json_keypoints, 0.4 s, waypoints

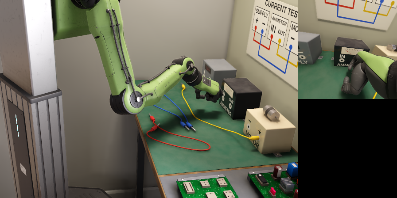R 501 -302 51, 35 23 -91, 65 -76 6, 13, tips 17 27 106, 17 67 108, 6 44 74, -10 40 66. Base. Camera -575 -1094 670, 62 66 -43, 74 -67 4
{"arm": {"points": [459.5, -329.2, 160.4, 490.2, -289.5, 50.1, 511.8, -314.6, 52.1], "thumb": [17.1, 27.1, 106.4], "index": [17.4, 66.8, 107.6], "middle": [6.5, 43.7, 73.8], "ring": [-10.0, 39.8, 66.2]}, "base": [0.0, 0.0, 0.000]}

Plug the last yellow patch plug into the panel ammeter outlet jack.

{"arm": {"points": [460.5, -328.4, 160.3, 491.2, -288.6, 50.1, 512.5, -313.4, 51.9], "index": [17.4, 66.8, 107.5], "middle": [6.5, 43.1, 73.2], "ring": [-10.0, 39.8, 66.3]}, "base": [0.0, 0.0, 0.111]}
